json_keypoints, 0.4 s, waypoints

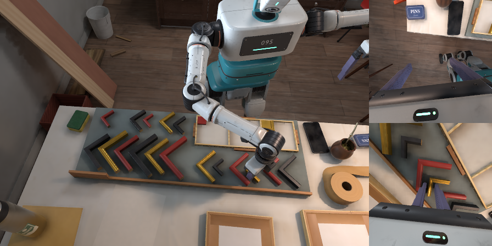R 577 -131 41, 1 0 -100, -52 86 0, 27. L 291 365 212, 0 0 -100, 0 -100 0, 128. Base. Camera 871 -448 975, -52 8 -85, 16 99 -1
{"right": {"points": [576.2, -130.7, 160.8, 589.2, -150.8, 40.8, 564.9, -110.3, 40.7]}, "left": {"points": [291.3, 364.7, 331.8, 291.3, 290.7, 211.8, 291.2, 438.7, 211.8]}, "base": [0.0, 0.0, 0.000]}

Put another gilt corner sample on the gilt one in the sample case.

{"right": {"points": [576.3, -130.7, 160.8, 584.4, -143.0, 40.8, 569.3, -118.0, 40.8]}, "base": [-0.7, 0.1, 0.000]}
